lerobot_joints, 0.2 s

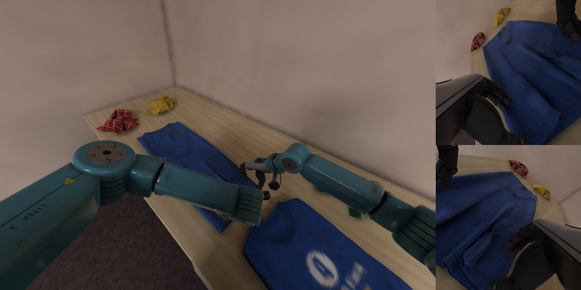R joints 59 36 -61 90 57 -54 3, 563 -128 827, 1 2 -100, 73 68 2, 56, tips 15 11 124, 21 82 125, 4 83 125. L joints 87 -2 -109 94 54 -103 143, 439 2 827, 1 1 -100, -74 -68 -1, 56, tips 15 -11 124, 21 -82 125, 4 -82 126. Torso joints 278. Base. Head 0 40. Camera 165 0 1343, 77 0 -64, 0 -100 0
{"right_j1.pos": 58.8, "right_j2.pos": 35.9, "right_j3.pos": -61.2, "right_j4.pos": 90.3, "right_j5.pos": 57.3, "right_j6.pos": -54.1, "right_j7.pos": 3.1, "right_grip.pos": 59, "right_thumb_x.pos": 15.0, "right_thumb_y.pos": 11.1, "right_thumb_z.pos": 124.5, "right_index_x.pos": 21.5, "right_index_y.pos": 82.5, "right_index_z.pos": 125.2, "right_middle_x.pos": 3.8, "right_middle_y.pos": 82.6, "right_middle_z.pos": 125.1, "left_j1.pos": 87.4, "left_j2.pos": -1.6, "left_j3.pos": -108.8, "left_j4.pos": 94.1, "left_j5.pos": 54.4, "left_j6.pos": -103.3, "left_j7.pos": 142.9, "left_grip.pos": 58, "left_thumb_x.pos": 14.9, "left_thumb_y.pos": -11.4, "left_thumb_z.pos": 124.5, "left_index_x.pos": 21.2, "left_index_y.pos": -82.4, "left_index_z.pos": 125.1, "left_middle_x.pos": 3.8, "left_middle_y.pos": -82.2, "left_middle_z.pos": 125.7, "t1.pos": 278.3, "forward.pos": 0.0, "left.pos": 0.0, "turn_left.pos": 0.0, "pan.pos": -0.1, "tilt.pos": 40.0}

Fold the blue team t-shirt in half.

{"right_j1.pos": 58.6, "right_j2.pos": 35.7, "right_j3.pos": -61.4, "right_j4.pos": 90.1, "right_j5.pos": 57.0, "right_j6.pos": -53.8, "right_j7.pos": 3.1, "right_grip.pos": 61, "right_thumb_x.pos": 15.2, "right_thumb_y.pos": 10.1, "right_thumb_z.pos": 124.5, "right_index_x.pos": 21.4, "right_index_y.pos": 83.5, "right_index_z.pos": 125.2, "right_middle_x.pos": 3.9, "right_middle_y.pos": 82.8, "right_middle_z.pos": 125.2, "left_j1.pos": 87.1, "left_j2.pos": -1.6, "left_j3.pos": -109.0, "left_j4.pos": 94.0, "left_j5.pos": 54.1, "left_j6.pos": -103.3, "left_j7.pos": 143.1, "left_grip.pos": 60, "left_thumb_x.pos": 15.0, "left_thumb_y.pos": -10.1, "left_thumb_z.pos": 124.5, "left_index_x.pos": 21.1, "left_index_y.pos": -82.5, "left_index_z.pos": 125.1, "left_middle_x.pos": 3.9, "left_middle_y.pos": -83.1, "left_middle_z.pos": 125.7, "t1.pos": 278.5, "forward.pos": 0.0, "left.pos": 0.0, "turn_left.pos": 0.0, "pan.pos": 0.0, "tilt.pos": 40.0}
